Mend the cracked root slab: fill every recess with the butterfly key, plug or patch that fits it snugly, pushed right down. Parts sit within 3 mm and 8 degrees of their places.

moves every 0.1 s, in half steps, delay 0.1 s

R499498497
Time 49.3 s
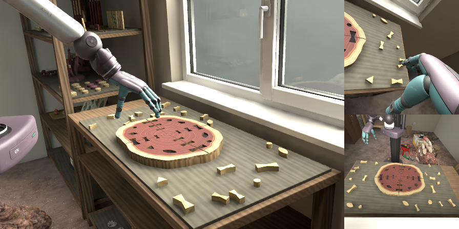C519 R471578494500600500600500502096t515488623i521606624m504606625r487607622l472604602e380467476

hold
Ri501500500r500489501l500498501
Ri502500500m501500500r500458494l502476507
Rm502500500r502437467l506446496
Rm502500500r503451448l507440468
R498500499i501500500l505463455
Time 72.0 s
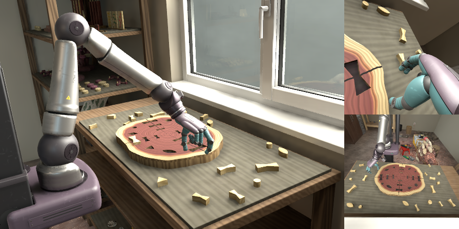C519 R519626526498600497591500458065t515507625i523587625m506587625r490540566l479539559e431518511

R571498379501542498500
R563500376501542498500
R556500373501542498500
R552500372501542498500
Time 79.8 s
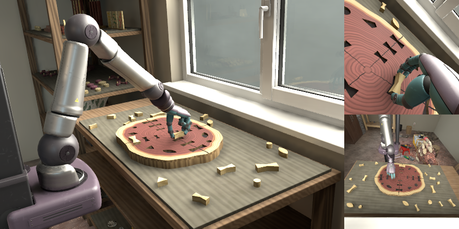C519 R500629577500600500580500560042t515517624i524574625m506574625r490543556l478542551e435518509

hold
R499500497
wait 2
R499502496
R499506496501498498500
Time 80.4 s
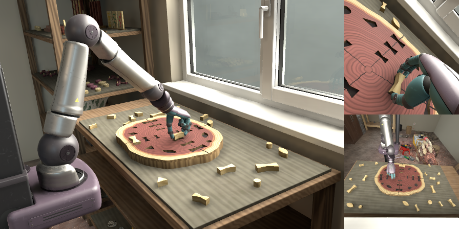C519 R500629577500600500580500560042t515517624i524574625m506574625r490543556l478542551e435518509

R499510496
R499514497
R499518497
R499520497
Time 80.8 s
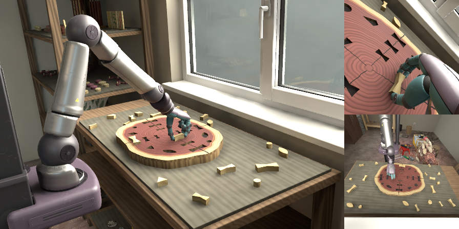C519 R500631577500600500580500560042t515517624i524574625m506574625r490543556l478542551e436519510

R499516497
hold
hold
hold
R499506496t501512499i499494499m500494499
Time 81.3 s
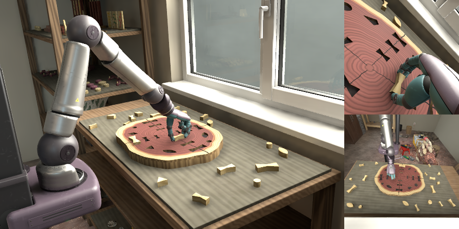C519 R500632577500600500580499560042t515516624i524574625m506574625r490543556l478542551e436519511

R499502496t501500500i500500501m500499500
R499500496t500498500i500502500m500502500
R499496496t500496500i500504500m500504500
R499484496t500495500i500508500m500507500r500499502l500499502
R498470495i500508500r500497503l500499504
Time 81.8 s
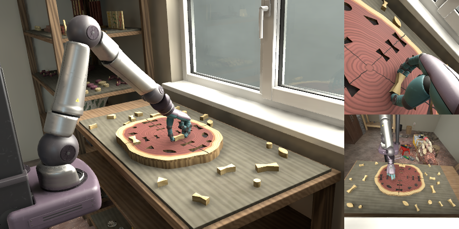C519 R500632577500600500580500560047t515514624i524576626m506577625r490543556l478542551e436519511

R491464488498500499500t500499500i500504500m500503500r500499505l500499503
R482470479497500497500t500501500r500499503l501498503
R473484467493500495500i500499500r500500502l501498503
R469492461491500495500r500500502l501499503
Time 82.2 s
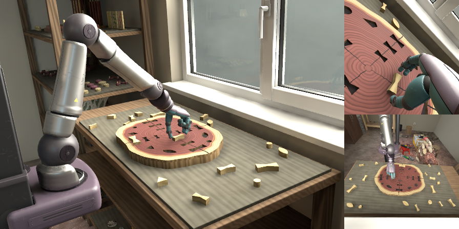C519 R499627576501600499580500560056t515511624i524583626m506582625r490541561l478540555e434517507

R472500467491500495500r500500502
R480504474r500500502l500500502
R488508485r500500502
R494510492r500500502
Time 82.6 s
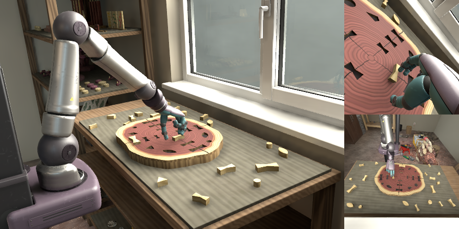C519 R495627570504600495580500560055t515511624i524582626m506582625r490541563l479539558e428516506

R498514495r500500502
R499520497
R497528497
R499536497i500499500
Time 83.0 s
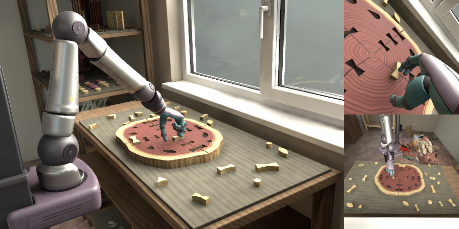C519 R494629570504600495580499560055t515511624i523582625m506582625r490541566l478539559e427516508

R497536497
hold
hold
Ri502503501
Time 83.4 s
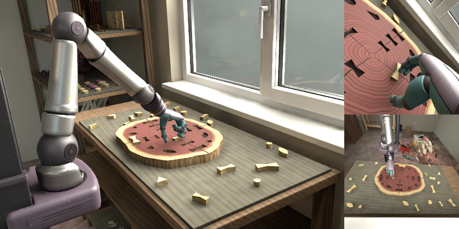C519 R495630570506600498580496560054t515511624i523579624m506582625r490541566l478539559e426516510

hold
Ri502504502
R494520494t500512500i501496501m500489500
R494500494
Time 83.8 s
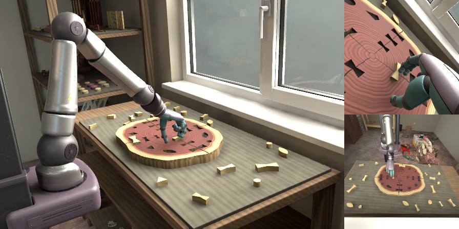C519 R495630570507600499580496560053t515512624i523580624m506581625r490541566l478539559e426516510

R500486494t500505500m500495500
R510480495t500503500m500497500
R529476496497504503500i500495500
R553480495499506502500i500495500
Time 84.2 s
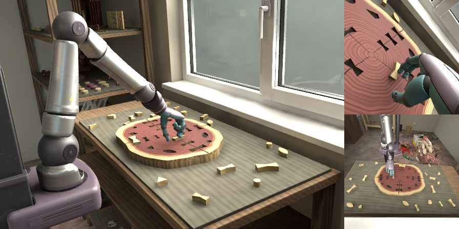C519 R496627569504600495580499560036t515522624i524576625m506571625r490541566l478539559e428516506

R579488492499510502500
R608494489502512501500t500502500i499500500m500499500
R625498487502514501500t501508499i499498500m500496499r500500499l501501499
R634498486504516501500t501500500i500498500m500501500r500500501l501501500
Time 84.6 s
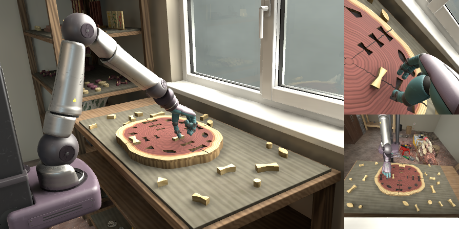C519 R508626569503600495583500556032t515524624i523573625m506570625r490541566l478539559e434517506

R637498485504516501500t500498500m500502500l500500501
R637498485504516501500e591542500
R637498485502516501500e589546500
R636498487502516501500
